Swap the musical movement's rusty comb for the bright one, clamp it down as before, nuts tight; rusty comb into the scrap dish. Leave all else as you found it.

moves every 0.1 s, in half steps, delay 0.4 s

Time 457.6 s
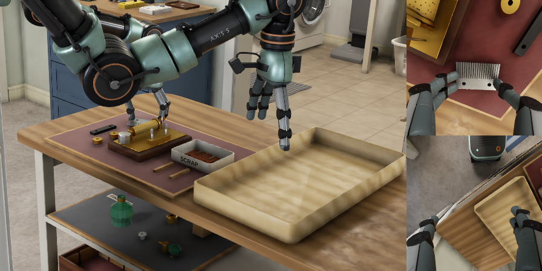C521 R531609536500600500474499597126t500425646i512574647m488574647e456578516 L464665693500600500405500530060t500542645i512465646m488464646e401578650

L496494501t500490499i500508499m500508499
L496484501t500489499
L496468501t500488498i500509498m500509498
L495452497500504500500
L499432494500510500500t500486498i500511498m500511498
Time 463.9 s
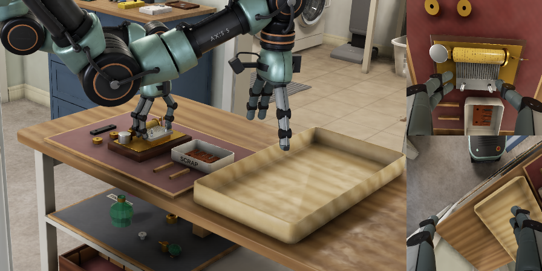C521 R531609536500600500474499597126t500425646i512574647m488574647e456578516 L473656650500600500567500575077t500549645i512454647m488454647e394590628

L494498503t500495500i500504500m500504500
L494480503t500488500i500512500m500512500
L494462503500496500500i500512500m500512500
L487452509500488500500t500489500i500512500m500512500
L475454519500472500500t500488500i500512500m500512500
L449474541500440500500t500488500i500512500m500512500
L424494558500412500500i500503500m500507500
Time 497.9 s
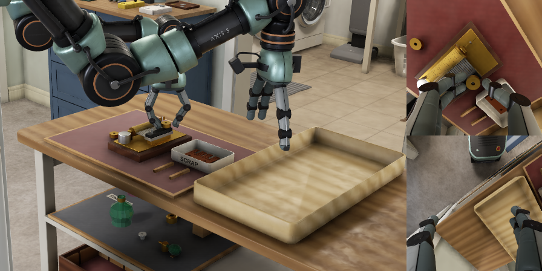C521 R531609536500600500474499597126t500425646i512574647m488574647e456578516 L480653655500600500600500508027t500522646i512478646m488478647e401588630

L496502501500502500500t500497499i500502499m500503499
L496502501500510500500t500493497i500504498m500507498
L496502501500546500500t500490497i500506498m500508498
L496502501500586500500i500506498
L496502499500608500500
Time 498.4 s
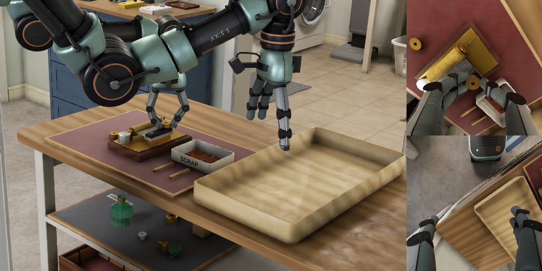C521 R531609536500600500474499597126t500425646i512574647m488574647e456578516 L480653655500600500600500508020t500518646i512482647m488482647e401588630

L494502499498612500500i500506498
L494502501498608500500t500491497i500507498m500508497
L494502501500610500500t500491496m500509497
L494502501500612500500t500490496i500508497
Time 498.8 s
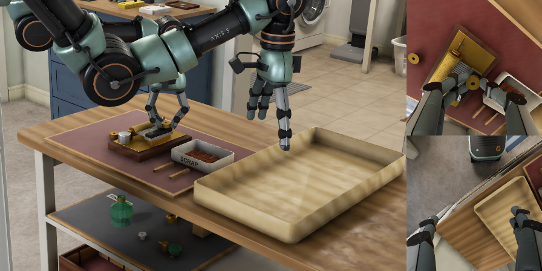C521 R531609536500600500474499597126t500425646i512574647m488574647e456578516 L480653654499600501597501474018t500517646i512483647m488483647e401588630

L494502501498608500500
L494502503498610500500m500509497
L494502503500612498500
L494502503500612498500t500489496m500510497
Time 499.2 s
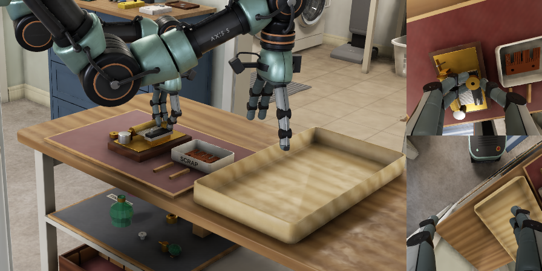C521 R531609536500600500474499597126t500425646i512574647m488574647e456578516 L479653654499600501536501407017t500517646i512483647m488483647e401588629

L494502503500612500500
L494502503500612500500
L494502503500610500500
L496502503498610500500
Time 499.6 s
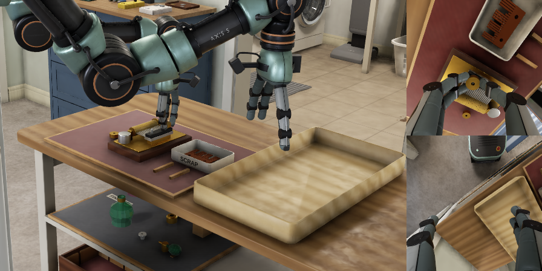C521 R531609536500600500474499597126t500425646i512574647m488574647e456578516 L479653654500600500465500406017t500517645i512483646m488483647e400588630

L497502505498612500500
L497502505500610500500
L496502503500610500500
L498502502500610500500
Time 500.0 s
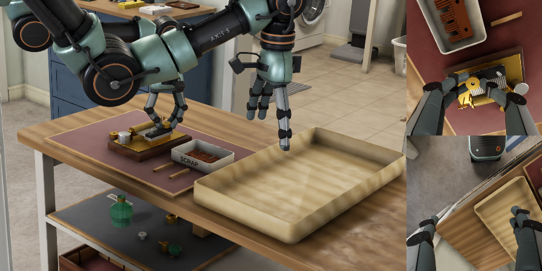C521 R531609536500600500474499597126t500425646i512574647m488574647e456578516 L479653654500600501407500462017t500517645i512483646m488483647e400588630

L498502502500610500500
L498502502500608500500
L498502502500612500500
L498502502500610500500
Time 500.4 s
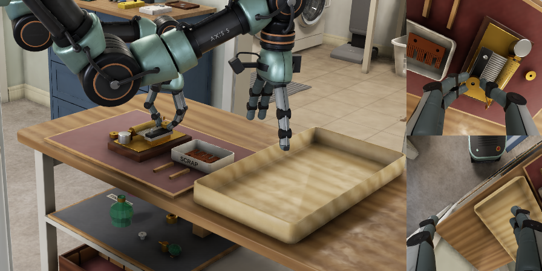C521 R531609536500600500474499597126t500425646i512574647m488574647e456578516 L479653655500600500410500543017t500517645i512483646m488483647e400588630

L498502502500608500500
L498502500500610500500
L498502500500612500500
L498502500498610500500
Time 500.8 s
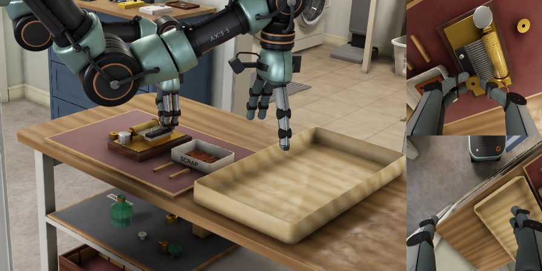C521 R531609536500600500474499597126t500425646i512574647m488574647e456578516 L479653655500600501482499598017t500517646i512483646m488483647e401588630

L498502500500604500500
L496502501500564500500
L496502501500524500500
hold
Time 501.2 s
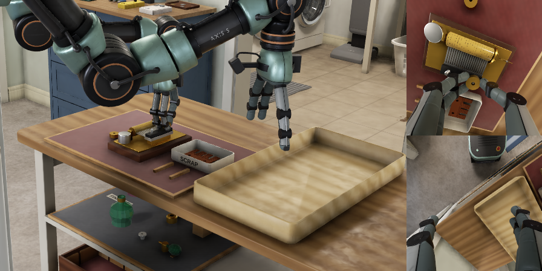C521 R531609536500600500474500597126t500425646i512574647m488574647e456578516 L480653655500600500560500580017t500517646i512483646m488483647e401588630

hold
L496500501t500492497i500506499m500507498
L496498501500490500500t500497499i500502499m500502499
L496498503500452500500t500501500i500499500m500499500
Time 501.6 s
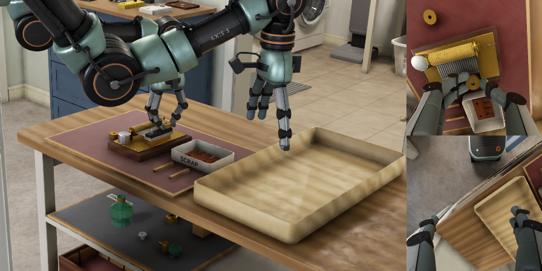C521 R531609536500600500474499597126t500425646i512574647m488574647e456578516 L480653655500600500586500551017t500517646i512483646m488483647e401588630

L494500503500412500500t500502500i500498500m500498500
L494500503500394500500t500503500i500497500m500497500
L494500503500392500500t500504500i500496500m500496500
L494502503502388500500
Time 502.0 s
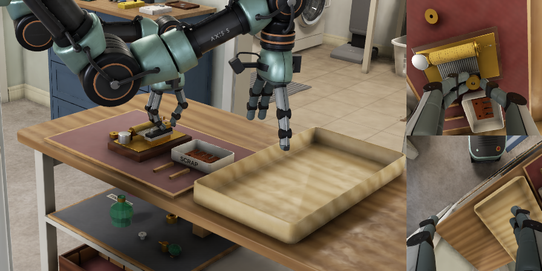C521 R531609536500600500474500597126t500425646i512574647m488574647e456578516 L480653655499600500578500563019t500518646i512482647m488482647e401588630

L493502503502388500500i500499500
L494502501500388498500
L494502501500390498500
L494502501500388500500i500499500
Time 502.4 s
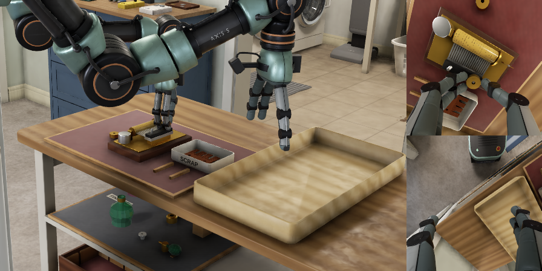C521 R531609536500600500474499597126t500425646i512574647m488574647e456578516 L479653655499600500508500600027t500522646i512479647m488479647e401588630

L494500501500390500500
L496500501500390500500
L496502501500388500500
L496502501500390498500
